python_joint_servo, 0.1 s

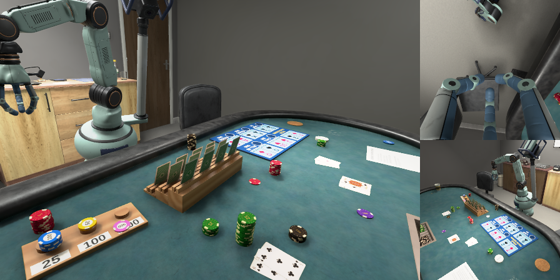R joints 58 2 103 12 69 -63, 241 -334 950, 0 1 -100, 100 2 0, 23, tips 0 -20 146, 17 10 146, -17 10 146. Torso joints 94. Base. Camera 1212 -277 1148, -73 58 -35, 61 79 5
arm.servo_j([1.019, 0.036, 1.805, 0.207, 1.198, -1.103])
arm.gripper.move(0.023)
arm.move_thumb(0.000, -0.020, 0.146)
arm.move_index(0.017, 0.010, 0.146)
arm.move_middle(-0.017, 0.010, 0.146)
torso.move(0.094)
base.move(0.000, 0.000, 0.000)

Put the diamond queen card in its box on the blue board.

arm.servo_j([1.018, 0.035, 1.806, 0.206, 1.198, -1.102])
arm.move_thumb(0.000, -0.019, 0.147)
base.move(0.015, 0.016, 0.015)
